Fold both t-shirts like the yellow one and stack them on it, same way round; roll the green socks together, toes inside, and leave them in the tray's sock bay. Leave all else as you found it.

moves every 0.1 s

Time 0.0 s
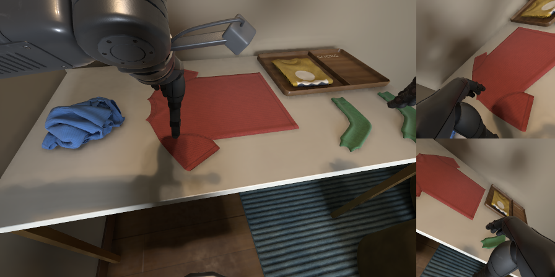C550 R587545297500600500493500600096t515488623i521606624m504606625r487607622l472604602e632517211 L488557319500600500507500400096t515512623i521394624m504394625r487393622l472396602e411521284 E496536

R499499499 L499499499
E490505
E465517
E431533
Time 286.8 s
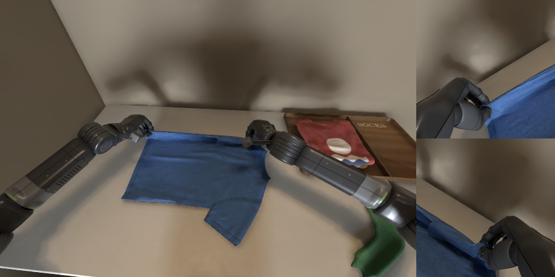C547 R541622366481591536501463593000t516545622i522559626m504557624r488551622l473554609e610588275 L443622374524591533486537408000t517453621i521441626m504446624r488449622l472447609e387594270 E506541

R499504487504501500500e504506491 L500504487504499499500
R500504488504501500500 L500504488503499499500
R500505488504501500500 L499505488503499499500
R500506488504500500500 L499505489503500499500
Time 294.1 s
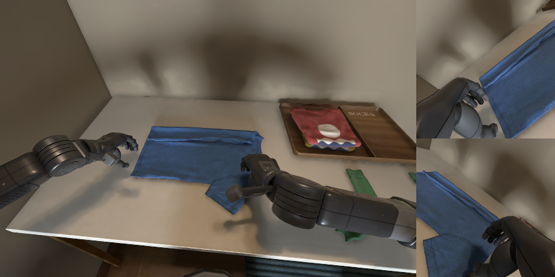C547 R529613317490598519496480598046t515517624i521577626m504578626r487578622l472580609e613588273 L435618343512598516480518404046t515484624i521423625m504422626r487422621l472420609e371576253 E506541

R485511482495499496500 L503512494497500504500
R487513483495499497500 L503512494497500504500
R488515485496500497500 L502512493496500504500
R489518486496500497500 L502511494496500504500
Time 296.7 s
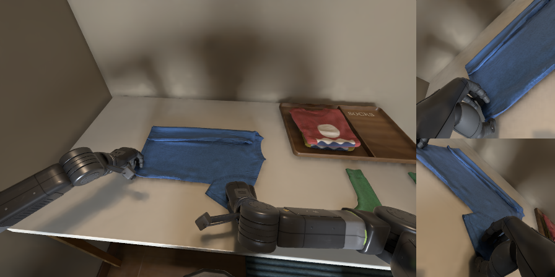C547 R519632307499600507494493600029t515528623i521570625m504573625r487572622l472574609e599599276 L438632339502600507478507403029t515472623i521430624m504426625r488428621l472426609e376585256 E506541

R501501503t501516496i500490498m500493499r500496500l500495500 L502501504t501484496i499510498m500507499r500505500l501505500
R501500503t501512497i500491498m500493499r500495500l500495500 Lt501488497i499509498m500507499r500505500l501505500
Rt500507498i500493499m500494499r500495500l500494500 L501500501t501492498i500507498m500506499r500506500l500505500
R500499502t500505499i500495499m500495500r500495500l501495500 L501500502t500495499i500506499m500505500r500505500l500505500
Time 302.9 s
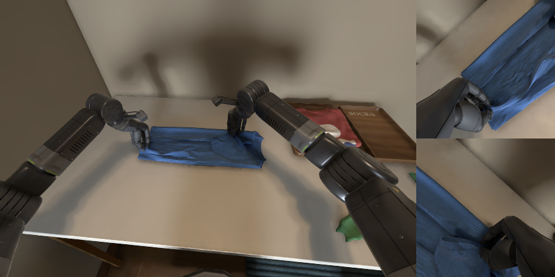C547 R525623374493597476492523597000t516544622i522557626m505555624r487551621l473553609e577578298 L439627361502595469477470407000t517457622i522442625m504443625r488449621l472447609e396589286 E506541

R501507509499500500500 L501501502498500501500
R502507507499500500500 L501502502498500501500
R502506506499500500500 L501502502498500501500
R502504505 L501501502
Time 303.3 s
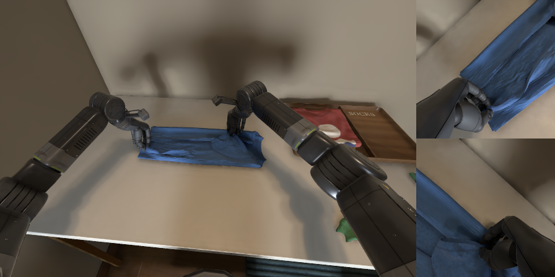C547 R525627378493596474492525596000t516544622i522557626m505555624r487551621l473553609e572577300 L439629362500594466477467409000t517457622i522442625m504443625r488449621l472447609e398589288 E506541

L501499500499500500500
hold
hold
L501499499
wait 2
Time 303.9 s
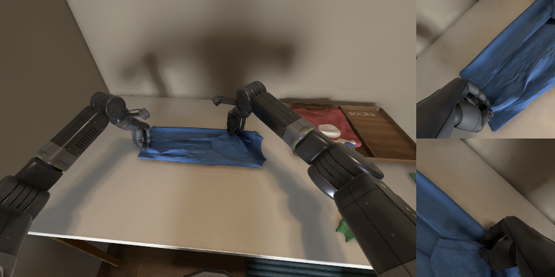C547 R525627379493596474492525596000t516544622i522557626m505555624r487551621l473553609e571577300 L439629362500594465477466409000t517457622i522442625m504443625r488449621l472447609e399589288 E506541

hold
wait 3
R501499502 L501498502501500500500
R501499506 L501498505503500500500m500506498
R501498507503500500500t501510496i499490496m500498499r500502500l499502500 L501498506507500499500t499490496i499510497m500504499r500498500l500498500
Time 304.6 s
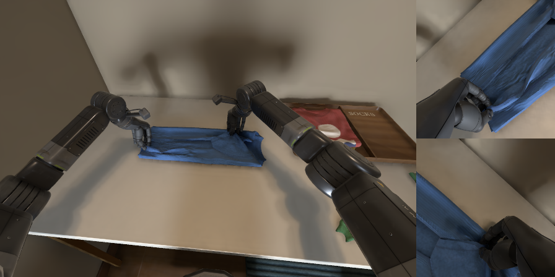C547 R525627381493596474492525596000t516544622i522557626m505555624r487551621l473553609e569576300 L440629364501594467477468408000t517457622i522442625m504443625r488448621l472447609e399589288 E506541

R501497505507501500500t499499500i499497498m500501500r500506500l500505500 L501497505511499499500t498501500i499503499m500500499r500494500l500494500
R501497504511501499500t499487502i499505499m499508501r501508499l500512500 L501497504514499499500t498512502i499495500m500494500r500489500l500489500
R501497505513501499500t499490503i499501500m499504501r500507500l500506500e514505496 L502496504516499499500t498509502i499498500m500498500r500493500l500494500
R502498508513501499500t499486502i500508501m500508501r500509501l500507500 L503498506518499499500t498514502i500492500m500493501r500491500l500492500
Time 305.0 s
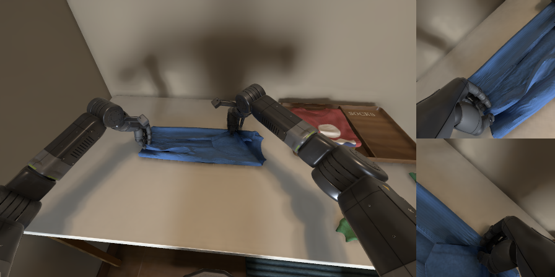C547 R525627384494599489494511599011t515534624i521560626m504560625r488559621l472562609e573578299 L440628367502599486477487403012t515466624i521439625m504439625r488439621l472438609e395591284 E506541

R502499510513501499500t500495500i500503500m500503500r500505501 L504499509518499499500t499505501i500497500m500498500r500497500l500497500
R501499511512500498500t500494500i500506500m500506500r500507500l500507500 L504499511518499500500t500506500i500495500m500495500r500495500l500494500
R501499511511500498500t500499500i500501500m500501500r500501500l500502500 L504498512518499500500t500501500i500499500m500499500r500499500l500498500
R502497512509500498500t500496500i500505500m500504500r500505500l500505500 L504498512517500499500t500503500i500496500m500496500r500496500l500495500
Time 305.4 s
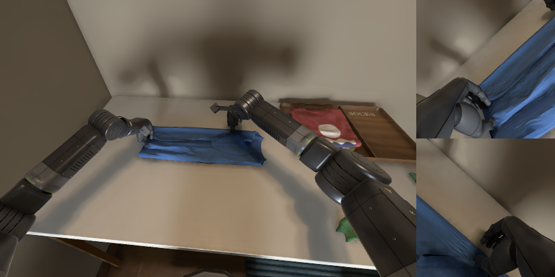C547 R526627390496600505494495600022t515528625i521565626m504565625r488565622l472567610e575580298 L441628373503599511479512403022t515472625i521435625m504435625r488434621l472432609e393594278 E506541

R502496511508500498500t500498500i500502500m500502500r500502500l500502500 L504496512515500498500t500501500i500498500m500498500r500498500l500498500
R502491509507501498500t500495500i500505500m500505500r500505500l500505500 L502491512510500498500t500504500i500495500m500495500r500495500l500496500
R503485506506501498500t500498500i500502500m500502500r500502500l500502500 L500484511505500499500t500502500i500499500m500498500r500498500l500499500
R505475500t500494500i500506500m500506500r500506500l500506500 L498474509500500500500t500506500i500495500m500494500r500495500l500495500
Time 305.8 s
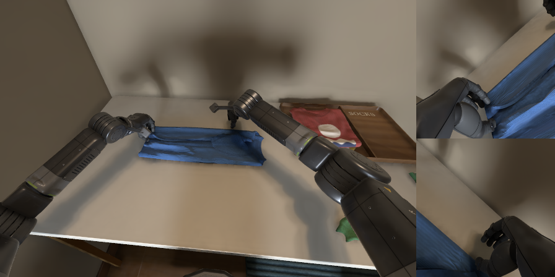C547 R527623394499599514494486599030t515525624i521569626m504569625r488570622l472571610e575579298 L442624378505597523479523405029t515475625i521431625m504431625r487430621l472429609e394596277 E506541

R508468494t500498500i500502500m500502500r500502500l500502500 L497467506497500501500t500502500i500499500m500499500r500499500l500498500e499483515
R510462486499500500500t500493500i500506500m500506500r500506500l500507500 L496460503494500502500t500507500i500493500m500494500r500494500l500493500
R511461480498500500500t500498500i500501500m500501500r500502500l500502500 L496458502492500502500t500502500i500498500m500499500r500498500l500498500
R511467476t500495500i500505500m500505500r500505500l500505500e523487496 L497462501492500502500t500505500i500495500m500495500r500495500l500495500
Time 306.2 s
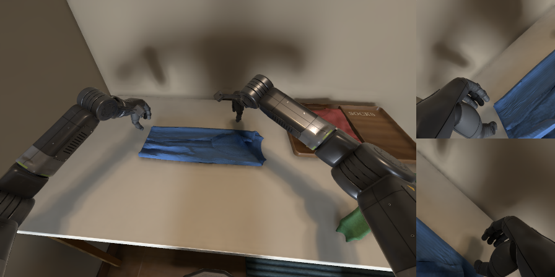C547 R530608388500599513495487599040t515519624i521574626m504574625r488575622l472577610e582575298 L440609380503599514478515404039t514480625i521426625m504426625r487425622l472423610e393588284 E506541

R510475476497500500500 L499471500494500501500
R507485484 L500483499r500497500
hold
hold
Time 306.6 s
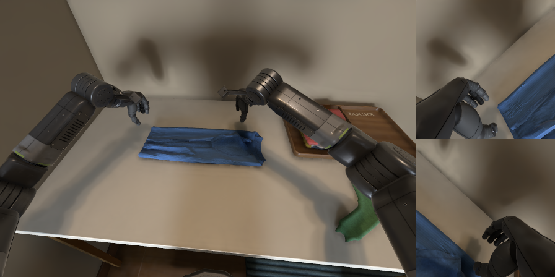C547 R532604383500599510495490599046t515517624i521577626m504577626r488578622l472580610e588573297 L439604380503599511478511403045t514483625i521423625m504423625r487422622l472420610e395584287 E506541

R500499499
hold
B503501500
B513503500
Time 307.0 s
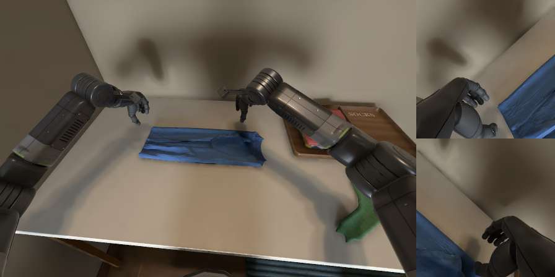C546 R532604383500599511495489599046t515517624i521577626m504577626r488578622l472580610e588573297 L439604380502599511478511403045t514483625i521423625m504423625r487422622l472420610e394584288 E506541

B527506501
L501501503499500500500 B539508501
B547510501
B550511501
